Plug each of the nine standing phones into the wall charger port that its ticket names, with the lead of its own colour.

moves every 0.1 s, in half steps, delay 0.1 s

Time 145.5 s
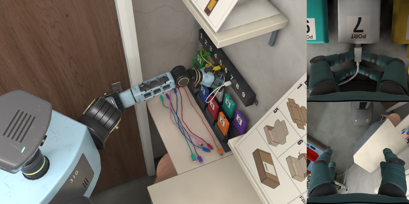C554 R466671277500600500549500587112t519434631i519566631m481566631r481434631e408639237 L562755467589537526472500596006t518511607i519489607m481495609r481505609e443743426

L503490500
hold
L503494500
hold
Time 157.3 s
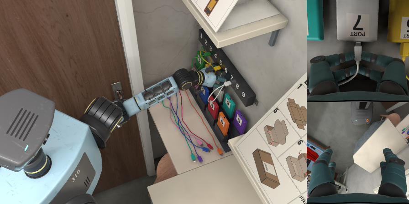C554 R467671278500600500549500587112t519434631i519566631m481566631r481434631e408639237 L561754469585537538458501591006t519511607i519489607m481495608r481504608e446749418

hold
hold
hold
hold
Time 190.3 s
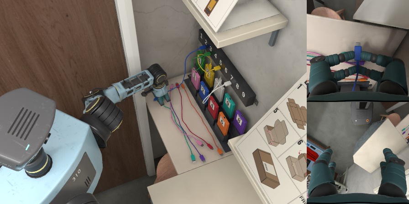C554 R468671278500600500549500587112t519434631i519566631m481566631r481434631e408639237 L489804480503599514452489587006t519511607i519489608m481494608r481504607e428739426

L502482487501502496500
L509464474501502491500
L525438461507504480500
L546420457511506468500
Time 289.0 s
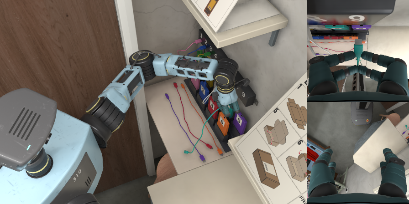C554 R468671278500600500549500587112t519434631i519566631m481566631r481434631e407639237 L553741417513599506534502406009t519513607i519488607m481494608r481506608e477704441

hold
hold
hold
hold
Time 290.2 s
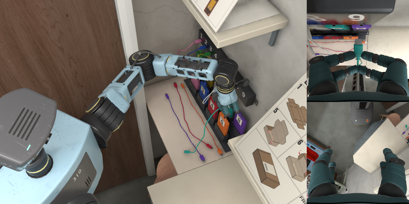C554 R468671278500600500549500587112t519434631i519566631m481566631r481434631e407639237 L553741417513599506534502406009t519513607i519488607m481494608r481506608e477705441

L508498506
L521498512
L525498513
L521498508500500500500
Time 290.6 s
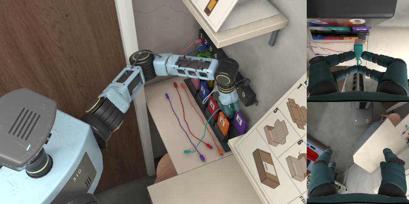C554 R468671278500600500549500587112t519434631i519566631m481566631r481434631e407639237 L554741418513599506534502406009t519513607i519488607m481494608r481506608e478704441

L514500505
L508498503
L505498503
L506498502501500498500
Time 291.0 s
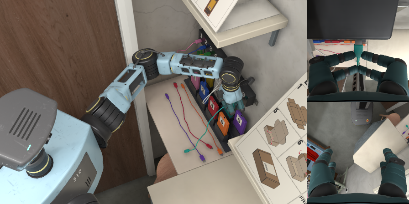C554 R468671278500600500549501587112t519434631i519566631m481566631r481434631e407639237 L558741419512599506535502406009t519513607i519488607m481494608r481506608e480702440

L508498503502500497500
L510500503502500494500
L512500504502500494500
L515500506502500494500
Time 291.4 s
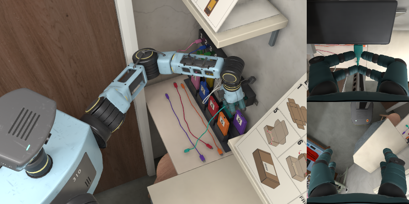C554 R468671278500600500549500587112t519434631i519566631m481566631r481434631e407639237 L559741420513599507535502406009t519513607i519488607m481494608r481506608e480701440

L519500508502500494500
L521502508502500494500
L523502509502500494500
L525504510502500494500
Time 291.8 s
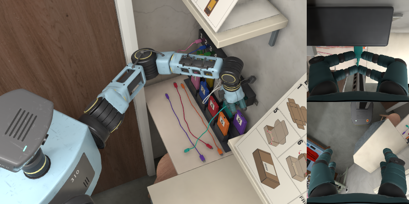C554 R467671278500600500549500587112t519434631i519566631m481566631r481434631e408639237 L560741420517598508535502406009t519513607i519488607m481494608r481506608e480701440

hold
L520506510
hold
hold
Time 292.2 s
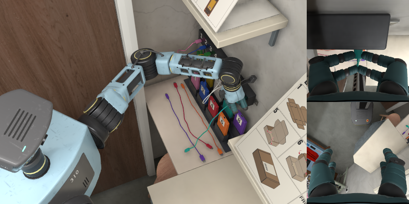C554 R466671278500600500549500587112t519434631i519566631m481566631r481434631e408639237 L561741420520598509534502406009t519513606i519488607m481494608r481506608e480701440

hold
hold
L503502502497500508500
L494498498496500512500t500489493i500516487m500518483
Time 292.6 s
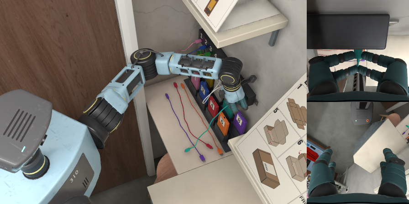C554 R466671278500600500549500587112t519434631i519566631m481566631r481434631e408639237 L561741420521597509534502406009t519513606i519488607m481494608r481506608e480701440

L494498498t500493495i500512491m500512488r500488489
L494498498t500499500i500502498m500499497r500502497
Lt500505502i500494501m500489500r500512500
Lt500506502i500494502m500487501r500514501
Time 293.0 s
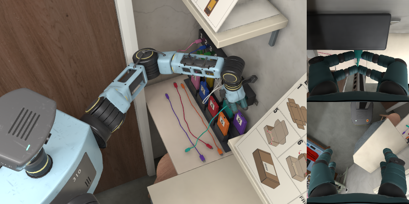C554 R468671278500600500549501587112t519434631i519566631m481566631r481434631e408639237 L561741420516598508534502406010t519514607i519487607m481493608r481506608e481701440

Lt500505502i500494502r500511502
Li500497502m500495501r500505501
Lt500500501i500499501
hold
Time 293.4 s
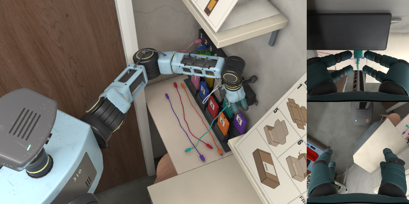C554 R468671278500600500549501587112t519434631i519566631m481566631r481434631e407639237 L561741420516598508534502406022t519519609i519481609m481482609r481519609e481701440

L496496499t500499500
L497494498
L496488499
L492484497t500502499i500498499m500497500r500502500
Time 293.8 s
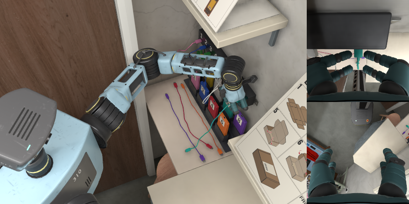C554 R468671278500600500549500587112t519434631i519566631m481566631r481434631e407639237 L561740420515599508534502406021t519519609i519481609m481482609r481519609e481701440

L480478493t500502500i500498500
L467476488t500502500m500498500
L445476480
L430478474
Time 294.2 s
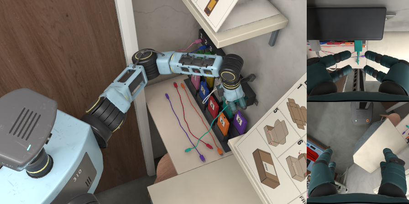C554 R468671278500600500549501587112t519434631i519566631m481566631r481434631e407639237 L558737419516598508534502406025t519521609i519479609m481479609r481520609e480702440

L440486477
L463492486
hold
L494498498
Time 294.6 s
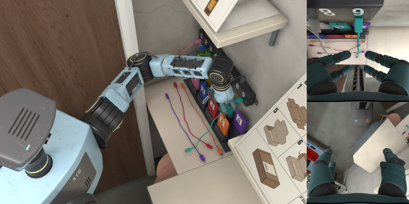C554 R468671278500600500549500587112t519434631i519566631m481566631r481434631e407639237 L549735416516598508534502406025t519521609i519479609m481479609r481521609e475707441

hold
hold
L476494495501524498500
L459494492502552497500
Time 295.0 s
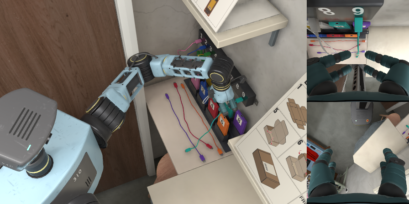C554 R468671278500600500549501587112t519434631i519566631m481566631r481434631e407639237 L549735416515599508534502406025t519521609i519479609m481479609r481521609e475707441

L440502491505580493500
L433514494507598490500e425554505
L429528496507606487500e410556502
L431538497509610484500e402554496
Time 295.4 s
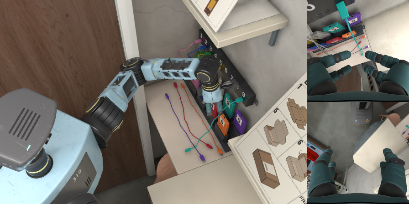C554 R468671278500600500549500587112t519434631i519566631m481566631r481434631e407639237 L540737415523597501484505401025t519521609i519479609m481479609r481521609e464716442

L434544499510610483500e395552491
L436550501514610480500e393546485
L438552500516610477500e390538478
L441556500520608475500e392546465
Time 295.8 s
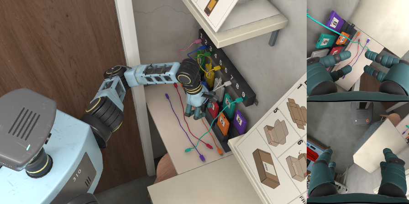C554 R468671278500600500549500587112t519434631i519566631m481566631r481434631e408639237 L531744415530595492436513424025t519521609i519479609m481479609r481521609e451723441

L444558499523608475500e402548455
L448562497527606473500e410558440
L452564495531606471500e415552434
L456566493535604468500e417546431
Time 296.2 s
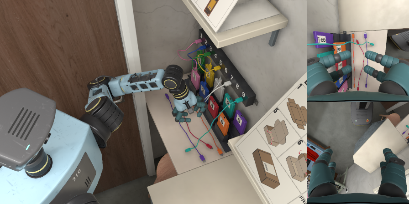C554 R468671278500600500549501587112t519434631i519566631m481566631r481434631e408639237 L522753415536592484409532475025t519521609i519479609m481479609r481521609e434730435

L459566492541602468500e425540426
L463568490545600468500e430530430
L467568488551598470500e437524430
L472570487555594471500e441518431
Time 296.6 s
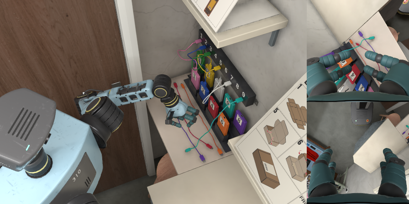C554 R468671278500600500549501587112t519434631i519566631m481566631r481434631e408639237 L516764413543588481419547535025t519521609i519479609m481479609r481521609e421737423

L479570485561592473500e447510440
L483572483566588473500e452504443
L491574479572586478500e463502456
L497578476576580483500e474496474
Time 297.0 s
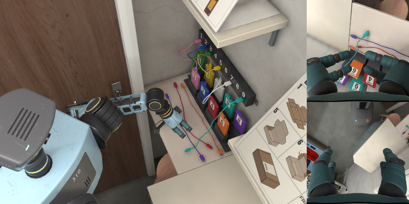C554 R468671278500600500549501587112t519434631i519566631m481566631r481434631e408639237 L513776411549586488456536582025t519521609i519479609m481479609r481521609e412739413

L509584474581570489500e493504485
L520590472578556494500e512516487
L528588478560532496500
L532580483540512496500
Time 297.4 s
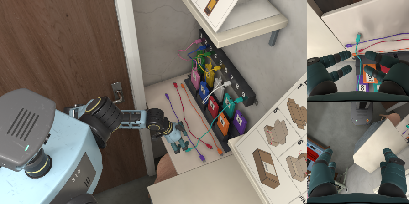C554 R468671278500600500549500587112t519434631i519566631m481566631r481434631e408639237 L516792407553584508495494600025t519521609i519479609m481479609r481521609e411741409

L529564494
L523548499
L515528503
hold
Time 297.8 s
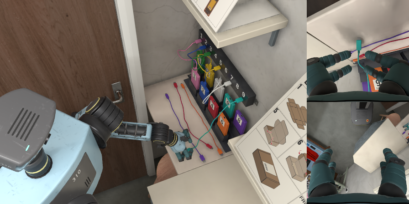C554 R468671278500600500549500587112t519434631i519566631m481566631r481434631e408639237 L520801407554583515495485599025t519521609i519479609m481479609r481521609e414746406

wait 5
L499500502
hold
hold
hold
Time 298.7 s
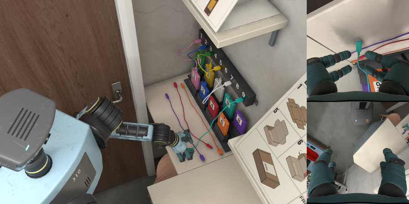C554 R468671278500600500549500587112t519434631i519566631m481566631r481434631e408639237 L521802407554583515495485599025t519521609i519479609m481479609r481521609e416746406

L508508503501500498500
L515518506
L520528507
L520530507501500498500i500501500
L517528507t500497498i500504498m500504498r500496498
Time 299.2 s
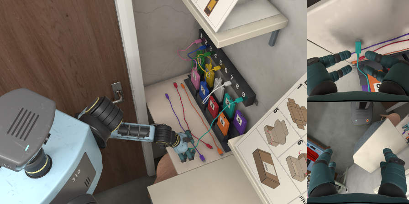C554 R468671278500600500549500587112t519434631i519566631m481566631r481434631e408639237 L523804408555582515495485599025t519521609i519479609m481479609r481521609e418748406

L513522507t500499500i500501500m500501500r500499500
Lt500496498i500505497m500506497r500495497
Lt500501501i500500501m500500501r500501501
Lt500498499i500504498m500504498r500496499
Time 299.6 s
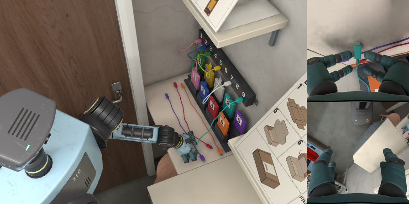C554 R468671278500600500549500587112t519434631i519566631m481566631r481434631e408639237 L526808409555582516495485599021t519519608i519482608m481482608r481518608e420749406

L498500499t500496502i500504502m500503502r500497502
Lt500496501i500504501m500504501
Lt500496500i500504501m500503501r500496501
Lt500495500i500505501m500504501r500496501
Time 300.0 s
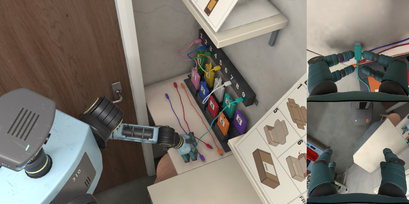C554 R468671278500600500549500587112t519434631i519566631m481566631r481434631e408639237 L526808409555582516495484599012t519515609i519486609m481486609r481515609e421749406

Lt500495500i500505500m500505500r500495500
Lt500501500i500499500m500505500r500495500
Lm500505500r500495500
Lm500505500r500495500
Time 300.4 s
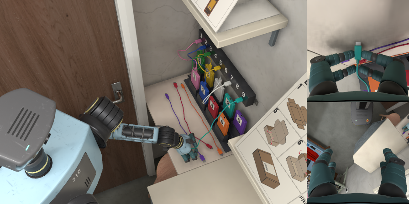C554 R468671278500600500549500587112t519434631i519566631m481566631r481434631e408639237 L526808409555582516495485599011t519514610i519487610m481491609r481509609e421749406

Lt500499499i500502499m500501500r500499500
Lt500493496i500510494m500506495r500494495
Lt500489492i500517487m500513488r500487488
Lt500487489i500520482m500517483r500483483
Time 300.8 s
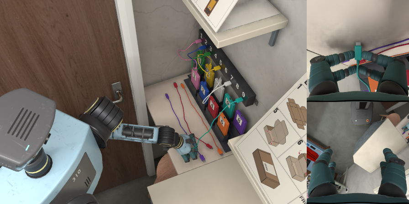C554 R468671278500600500549500587112t519434631i519566631m481566631r481434631e408639237 L526809409555582516495484599008t519512608i519489609m481494608r481506608e421749406

Lt500487490m500516485
L497496500m500515486r500485485
L497492500r500485486
L497482500
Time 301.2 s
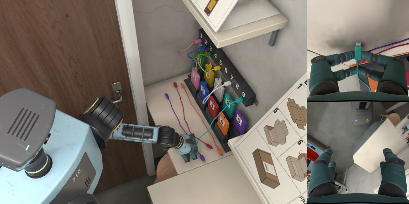C554 R468671278500600500549500587112t519434631i519566631m481566631r481434631e408639237 L526808409555582516495485599006t519511607i519489608m481495607r481505607e421749406

L497472500
L500460500
L500452500e497498505
L500460500
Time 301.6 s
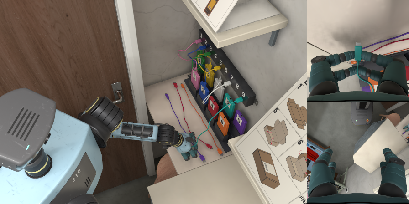C554 R468671278500600500549500587112t519434631i519566631m481566631r481434631e408639237 L526803409555582516495484599006t519511607i519489608m481495607r481505607e420748407

hold
hold
hold
L497498500
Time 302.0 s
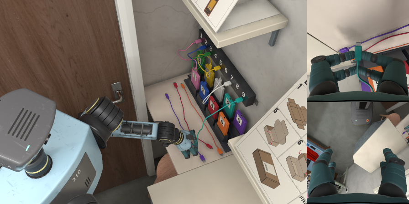C554 R468671278500600500549500587112t519434631i519566631m481566631r481434631e408639237 L526800409555582516495485599006t519511607i519489608m481495607r481505607e420748407

hold
L494494508500498497500
L486484522500496493500
L484468540499494484500
L481446558499492477500
L499426566499490470500
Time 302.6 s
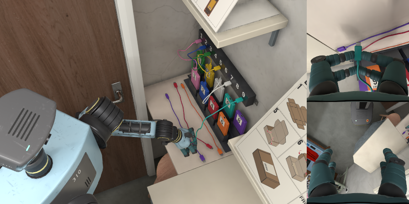C554 R468671278500600500549500587112t519434631i519566631m481566631r481434631e408639237 L525798412557580517493485599006t519511607i519489608m481495607r481505607e417747407

L530408568500488463500
L561398563500486458500
L583396559499484457500
L591396558499486457500e552532500
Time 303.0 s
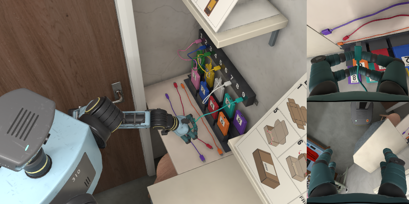C554 R467671278500600500549500587112t519434631i519566631m481566631r481434631e408639237 L528785422570569520484488598006t519511607i519489608m481495607r481505607e414743409

L594396558499486457500e560534501
L592396556500488456500
L591394558500488456500
L588396558499490457500
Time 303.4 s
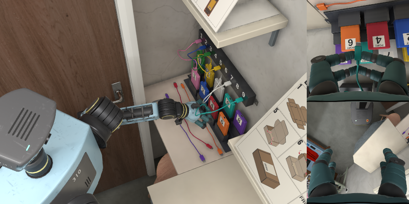C554 R468671278500600500549500587112t519434631i519566631m481566631r481434631e408639237 L544768432582551525475494597006t519511607i519489608m481495607r481505607e423748411

L588398558500492458500
L586420552501494464500
L580454543
L568488532502498487500
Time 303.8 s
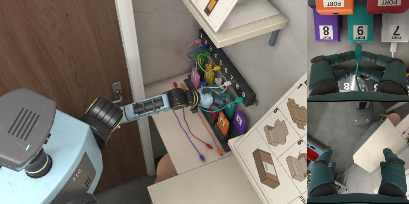C554 R468671278500600500549500587112t519434631i519566631m481566631r481434631e408639237 L559752441590532528470501595006t519511607i519489608m481495607r481505607e435751414

L551508522
L532514513
hold
hold
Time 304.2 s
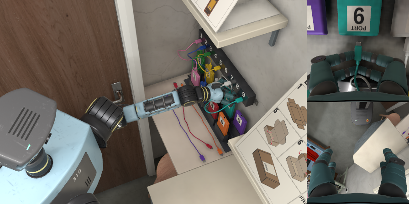C554 R468671278500600500549500587112t519434631i519566631m481566631r481434631e408639237 L569751445592526529469502595006t519511607i519489608m481495607r481505607e444751415

hold
L498498499
hold
hold
L498500499
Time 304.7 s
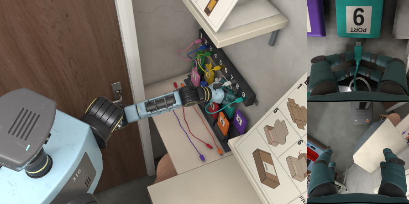C554 R468671278500600500549500587112t519434631i519566631m481566631r481434631e408639237 L570752446592526529469502595006t519511607i519489608m481495607r481505607e445751415

L497500498498498499500
L497502498
L496504499
L496504499500500500500
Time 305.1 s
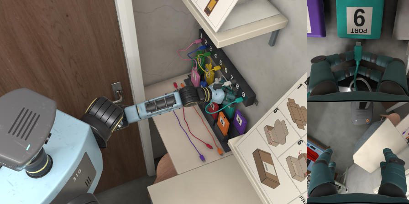C554 R468671278500600500549501587112t519434631i519566631m481566631r481434631e408639237 L570752446592526530469503595006t519511607i519489608m481495607r481505607e445752415

hold
hold
hold
hold
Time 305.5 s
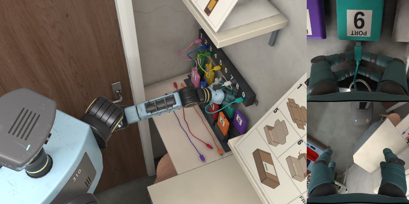C554 R468671278500600500549500587112t519434631i519566631m481566631r481434631e408639237 L570753446592526530469502595006t519511607i519489608m481495607r481505607e445752414

hold
hold
L497496498
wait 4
L498500499
L498502499
L497504500
L497506500
L497506500
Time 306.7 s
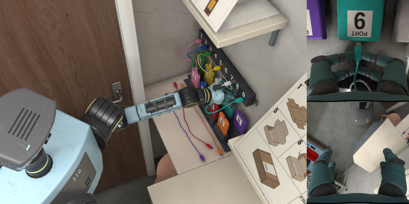C554 R468671278500600500549500587112t519434631i519566631m481566631r481434631e408639237 L570753445592526530469503595006t519511607i519489608m481495607r481505607e445752414

L497508500
L500512500
L500516500
L502518501
